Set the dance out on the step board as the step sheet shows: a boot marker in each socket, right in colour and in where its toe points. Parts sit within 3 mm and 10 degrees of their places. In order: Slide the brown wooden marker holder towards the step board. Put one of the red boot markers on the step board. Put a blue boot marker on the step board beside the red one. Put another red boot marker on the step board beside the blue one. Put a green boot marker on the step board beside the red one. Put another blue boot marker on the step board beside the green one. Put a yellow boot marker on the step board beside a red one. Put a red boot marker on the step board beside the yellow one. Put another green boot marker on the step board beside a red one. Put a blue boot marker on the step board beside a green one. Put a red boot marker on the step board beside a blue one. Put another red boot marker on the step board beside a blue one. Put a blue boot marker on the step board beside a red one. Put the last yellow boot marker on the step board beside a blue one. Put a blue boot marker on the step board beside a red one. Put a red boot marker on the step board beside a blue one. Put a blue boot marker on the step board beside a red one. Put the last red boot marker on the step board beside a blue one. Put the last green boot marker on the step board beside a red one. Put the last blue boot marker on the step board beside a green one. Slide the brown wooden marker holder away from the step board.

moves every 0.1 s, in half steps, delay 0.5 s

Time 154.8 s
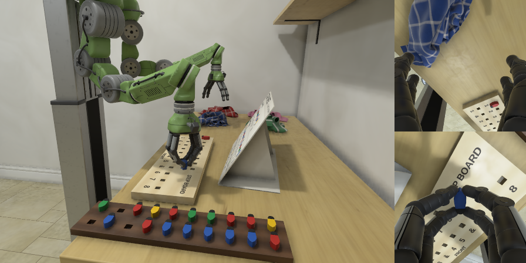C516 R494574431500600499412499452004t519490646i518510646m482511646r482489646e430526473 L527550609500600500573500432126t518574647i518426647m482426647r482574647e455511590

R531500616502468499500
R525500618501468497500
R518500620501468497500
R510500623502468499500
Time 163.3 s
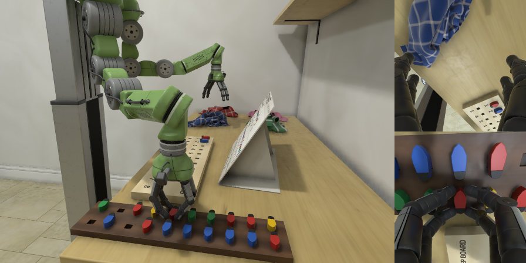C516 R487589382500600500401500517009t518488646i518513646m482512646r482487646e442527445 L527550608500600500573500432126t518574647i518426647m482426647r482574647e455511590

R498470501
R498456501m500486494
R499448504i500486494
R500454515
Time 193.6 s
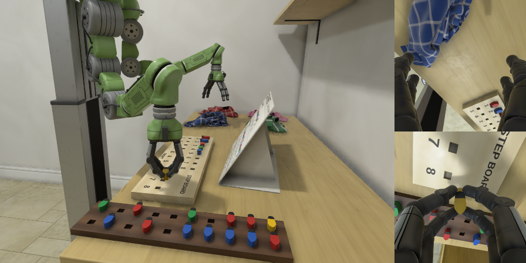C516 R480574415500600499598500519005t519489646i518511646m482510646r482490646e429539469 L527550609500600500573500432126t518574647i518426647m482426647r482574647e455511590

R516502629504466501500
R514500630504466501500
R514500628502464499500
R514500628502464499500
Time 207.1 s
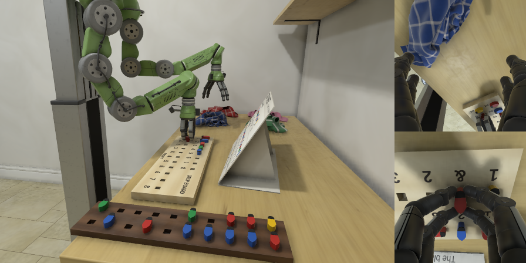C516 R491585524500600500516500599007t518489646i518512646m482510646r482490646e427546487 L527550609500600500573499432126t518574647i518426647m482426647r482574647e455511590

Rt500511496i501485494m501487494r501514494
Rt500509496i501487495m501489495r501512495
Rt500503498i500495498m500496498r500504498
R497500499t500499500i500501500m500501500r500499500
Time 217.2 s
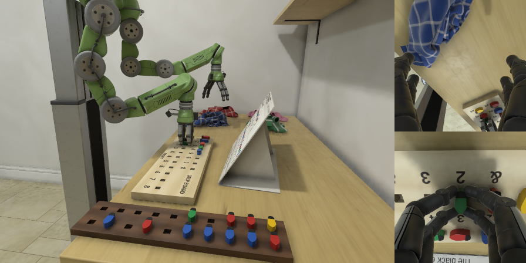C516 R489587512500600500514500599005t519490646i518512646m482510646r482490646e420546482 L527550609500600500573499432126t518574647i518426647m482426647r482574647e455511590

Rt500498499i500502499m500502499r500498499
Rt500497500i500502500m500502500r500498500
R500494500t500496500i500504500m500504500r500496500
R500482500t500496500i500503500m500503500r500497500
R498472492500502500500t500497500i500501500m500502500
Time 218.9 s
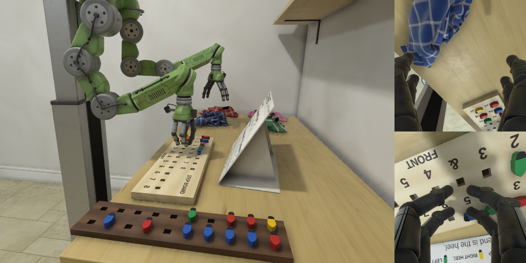C516 R487578479500600501551499586018t519483646i518517646m482517646r482483646e414542481 L527550609500600500573499432126t518574647i518426647m482426647r482574647e455511590

R462500386496536501500
R460500387498536501500
R457500386498536501500
R455500386496536501500
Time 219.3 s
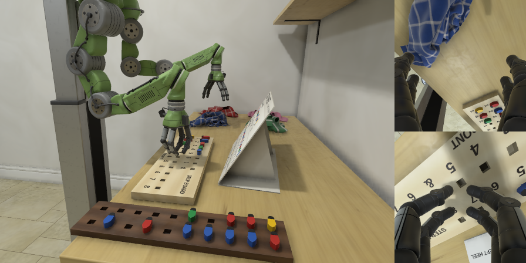C516 R480578453500600501572499569018t519483646i518517646m482517646r482483646e414542482 L527550609500600500573499432126t518574647i518426647m482426647r482574647e455511590

R456500388496534501500
R453498387498534501500
R453498387498536501500
R454498389496536501500
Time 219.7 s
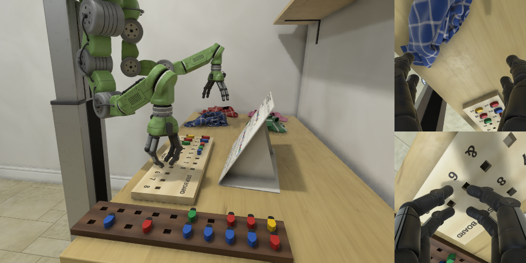C516 R472579428500600502588499547018t519483646i518517646m482517646r482483646e420541478 L527550609500600500573499432126t518574647i518426647m482426647r482574647e455511590

R453498387496536501500
R458504394498536501500
R464516407498536501500
R472526427496530501500
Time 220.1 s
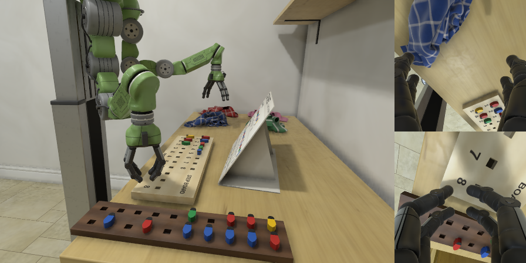C516 R463579407500600501597499525018t519483646i518517646m482517646r482483646e424541470 L527550609500600500573499432126t518574647i518426647m482426647r482574647e455511590

R482526451496522501500
R490520474497514499500
R497508490497506499500
hold
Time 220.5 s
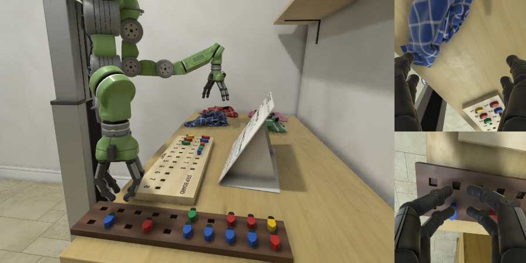C516 R452581381500600501600500495018t519483646i518517646m482517646r482483646e428539450 L527550608500600500573499432126t518574647i518426647m482426647r482574647e455511590

hold
hold
R498514501t500504500i500496500m500497500r500504500
R498526501
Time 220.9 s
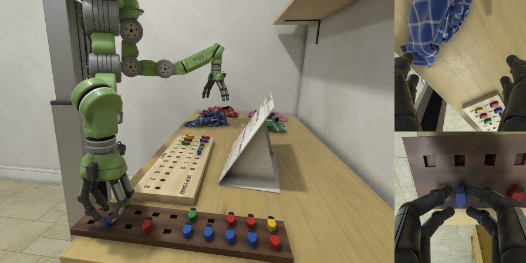C516 R450585374500600501599500483018t519483646i518517646m482517646r482483646e428539445 L527550608500600500573500432126t518574647i518426647m482426647r482574647e455511590

R498518501t500504500i500496500m500497500
R496506501t500504500i500496500m500496500r500504500
R498500501t499504500i500496500r500504500
R499500503t499499500i500501500m500496500r500504500
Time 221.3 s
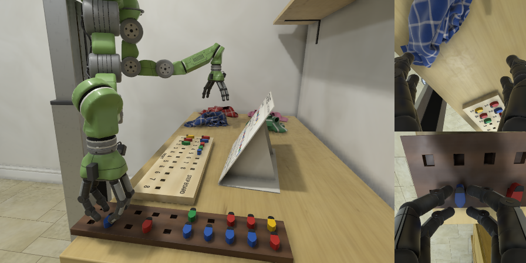C516 R450585374500600500599500483017t519483646i518517646m482517646r482483646e428539446 L527550608500600500573500432126t518574647i518426647m482426647r482574647e455511590

Rt500501500i500499500m500500501r500501500
R498498501t500506498i500492497m500494498r500506498
R498486501t500510496i500487495m500489495r500511495
R498470501
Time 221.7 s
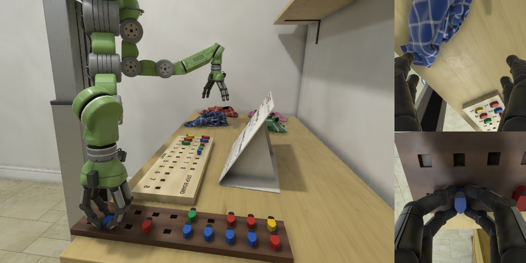C516 R450589374500600500599500483008t519488647i518513647m482512646r482488646e428540446 L527550608500600500573500432126t518574647i518426647m482426647r482574647e455511590

R499456503
R499448504500498500500t500507497i500488495r500509496
R504452513500488500500t500508497i500487495m500489496r500510496
R513464527500472500500t500509496i500485494m500488495r500512495
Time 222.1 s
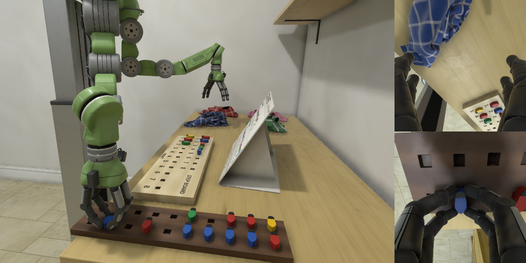C516 R450588374500600500599500483007t518489647i518512647m482511646r482490646e428540446 L527550608500600500573500432126t518574647i518426647m482426647r482574647e455511590

R526476548500450500500t500510496i500484493m500486494r500513494
R539484569503434501500t500511495i500484493m500485493r500514494
R551490589503426501500
R562496602500424500500m500486493
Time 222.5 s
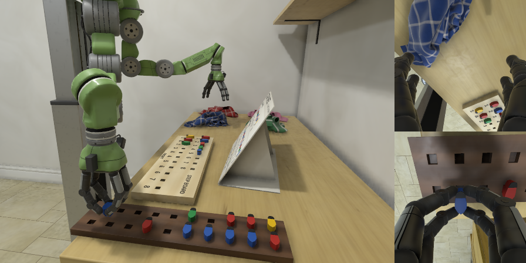C516 R450578375500600499599500487006t519490646i518512646m482511646r482490646e428538446 L527550608500600500573500432126t518574647i518426647m482426647r482574647e455511590

R569500604500424500500
R571500603502424499500
R571500605504424499500
R570500606502424499500
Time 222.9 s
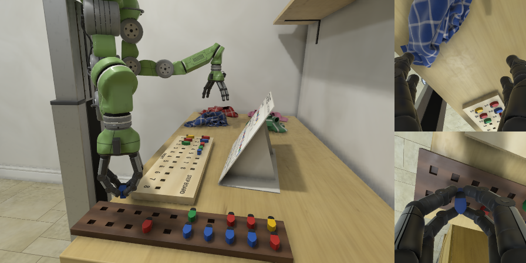C516 R457574386500600500597500526006t519490646i518511646m482510646r482490646e429537452 L527550608500600500573500432126t518574647i518426647m482426647r482574647e455511590

R566502607502424499500
R562502608502424499500
R556500610502424499500
R548498611502424499500
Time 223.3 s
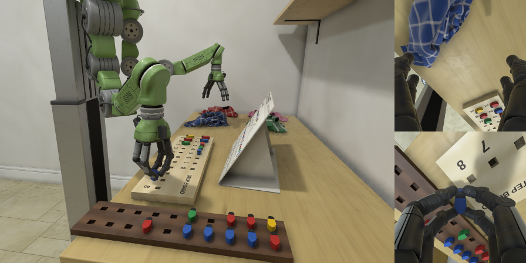C516 R475574412500600499561501579005t519490646i518511646m482510646r482490646e428537468 L527550609500600500573500432126t518574647i518426647m482426647r482574647e455511590

R538500614504424499500
R529500617504424499500
R518500620502424499500
R504500625502424499500
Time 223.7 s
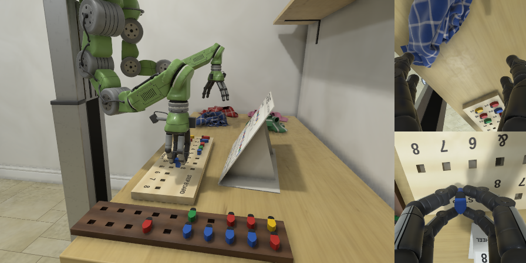C516 R489575436499600499507501600006t519490646i518511646m482510646r482490646e427537475 L527550609500600500573500432126t518574647i518426647m482426647r482574647e455511590

R486500628504424499500
R474502628504424499500
R463514619502424499500
R458526604503426501500
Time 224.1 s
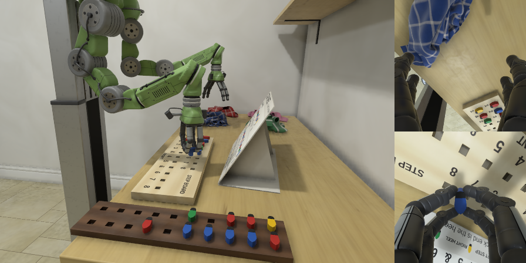C516 R496574461499600499451501587006t519490646i518511646m482510646r482490646e425535479 L527550609500600500573500432126t518574647i518426647m482426647r482574647e455511590

R465536574503442501500
R475538546504462501500
R486524521504482499500
Re493478498
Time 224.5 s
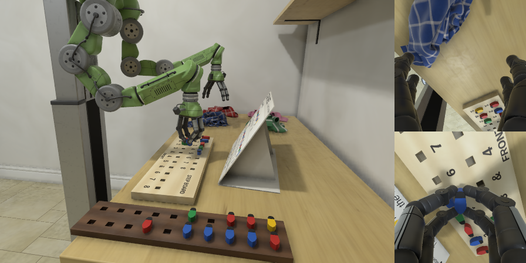C516 R492576489500600498411501546006t519490646i518511646m482510646r482490646e418535481 L527550609500600500573500432126t518574647i518426647m482426647r482574647e455511590

Rt500509496i500486494m500489495r500512495e497474499
Rt500507497i500489495m500492497r500509496e500478500
Re500480500
Rm500491496
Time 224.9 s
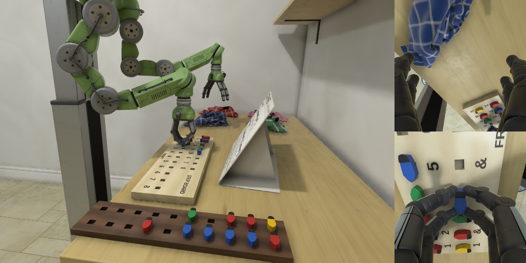C516 R486583500500600499401500516006t519490646i518511646m482510646r482490646e414538480 L527550609500600500573500432126t518574647i518426647m482426647r482574647e455511590

Ri500488495
hold
hold
R499500498
R501502496
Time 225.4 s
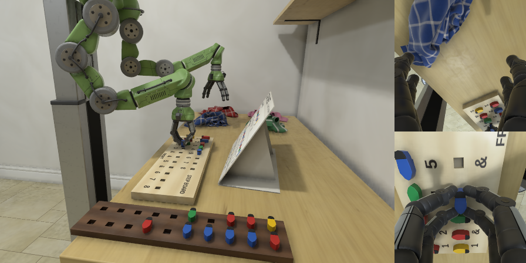C516 R486583500500600500401500516006t519490646i518512646m482511646r482490646e413537480 L527550609500600500573499432126t518574647i518426647m482426647r482574647e455511590

R499506496
R499510498
R500510500
R498510501
R497510499
R497510499
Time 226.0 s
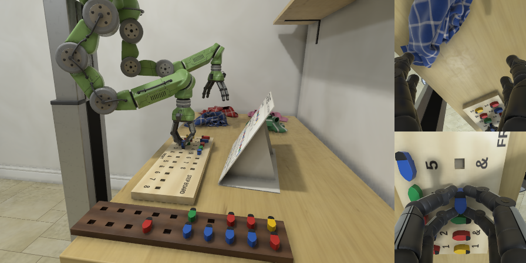C516 R486583500500600500401500516006t519490646i518512646m482511646r482490646e413537480 L527550609500600500573499432126t518574647i518426647m482426647r482574647e455511590

R497510499
R497508499
Re500482500
Rt500509496i500487494m500489495r500511495e500480500
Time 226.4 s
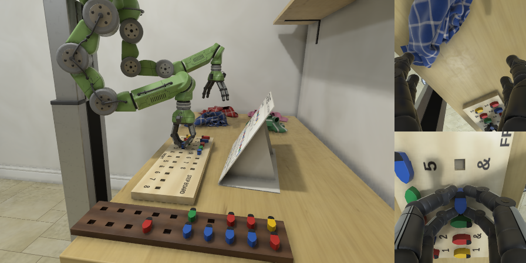C516 R486586500500600500401500516006t519490646i518512646m482511646r482490646e413538480 L527550609500600500573499432126t518574647i518426647m482426647r482574647e455511590

Rt500510496i500485494m500487495r500512495
Rt500511495i500483493m500486494r500514494
hold
Rt500506498i500491497m500492497r500508497
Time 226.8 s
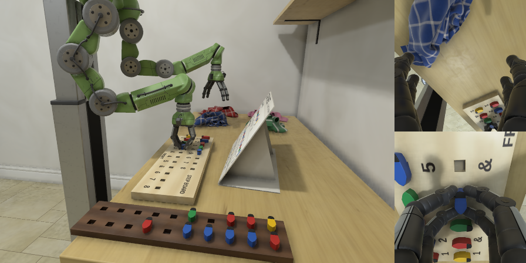C516 R486587500500600500401500517006t519490646i518512646m482511646r482490646e413539480 L527550609500600500573499432126t518574647i518426647m482426647r482574647e455511590

R497500499t500501500i500499500m500499500r500501500
Rt500499500i500501500m500501500r500499500
Rt500498500i500501500m500502500r500499500
Rt500498500i500502500m500502500r500498500
Rt500497500i500503500m500502500r500497500
R498494501t500496500i500504500m500503500r500496500
R498482501t500496500i500505500m500502500r500498500
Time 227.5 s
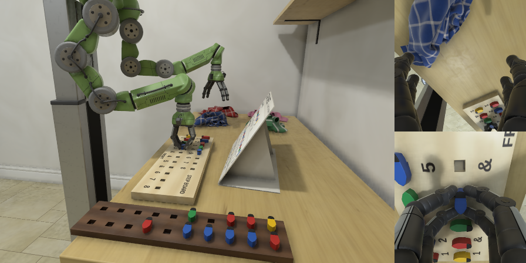C516 R486587500500600500401500517008t519489647i518513647m482512646r482489646e413537480 L527550609500600500573499432126t518574647i518426647m482426647r482574647e455511590

R502472493500506500500i500502500r500498500
R510468480500518500500m500501500
R521470460501536502500m500501500r500498500
R533476433500556500500m500502500
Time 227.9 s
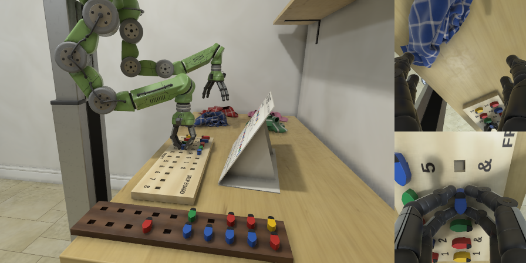C516 R486587500500600500401500517013t519486646i518515646m482514646r482486646e413537480 L527550609500600500573499432126t518574647i518426647m482426647r482574647e455511590

R538484410498570501500
R537492392498576501500
R531498381498576501500
R522500378497576499500
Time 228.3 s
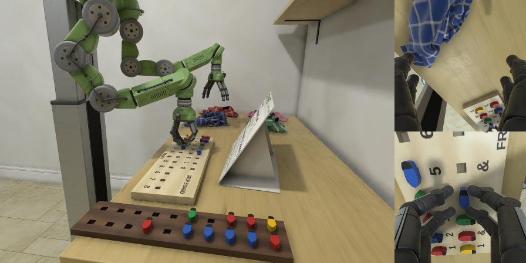C516 R489581495500600500405500531018t519483646i518517646m482516646r482484646e415535481 L527550609500600500573499432126t518574647i518426647m482426647r482574647e455511590

R509500377497576499500
R497498379498576501500
R487498380498576501500
R479500381497576499500
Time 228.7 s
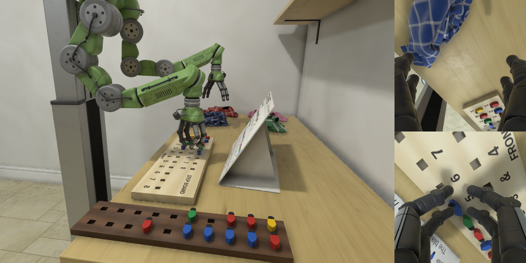C516 R497579473499600501436499576018t519483646i518517646m482517646r482483646e423535480 L527550609500600500573499432126t518574647i518426647m482426647r482574647e455511590

R473500383496576499500
R469498384496576501500
R463498384498576501500
R458500383498576501500
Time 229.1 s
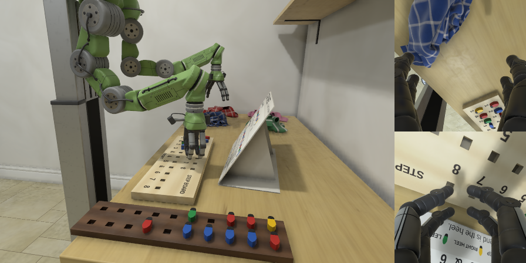C516 R497579446499600501488499599018t519483646i518517646m482517646r482483646e429536476 L527550609500600500573499432126t518574647i518426647m482426647r482574647e455511590

R456500384498576501500
R455498386498576501500
R455498386496576501500e514486439
R457498386496576501500
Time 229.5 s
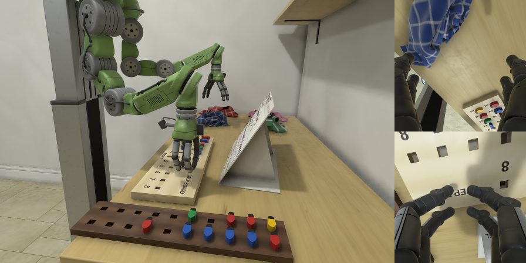C516 R490579420500600501545499589018t519483646i518517646m482517646r482483646e433537467 L527550609500600500573499432126t518574647i518426647m482426647r482574647e455511590

R461504391498576501500
R468518405498576501500
R476526426496566501500
R487526452496548499500
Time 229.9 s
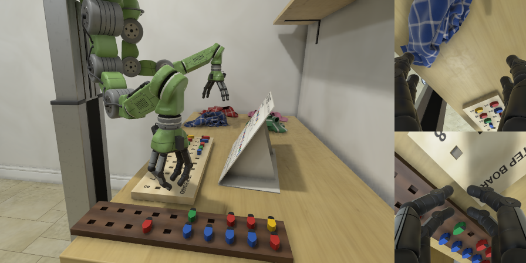C516 R482579398500600501583499556018t519483646i518517646m482517646r482483646e436536458 L527550608500600500573499432126t518574647i518426647m482426647r482574647e455511590

R492520475497530499500
R498508492
R500500500497502499500
hold
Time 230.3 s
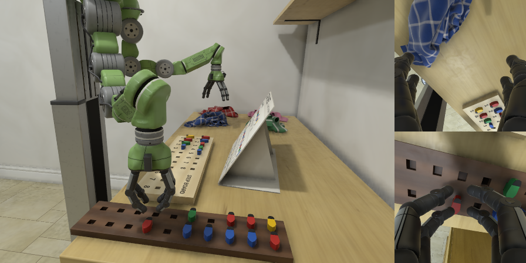C516 R473582373499600501600501497018t519483646i518517646m482517646r482483646e438532440 L527550608500600500573500432126t518574647i518426647m482426647r482574647e455511590

hold
hold
hold
R499498503
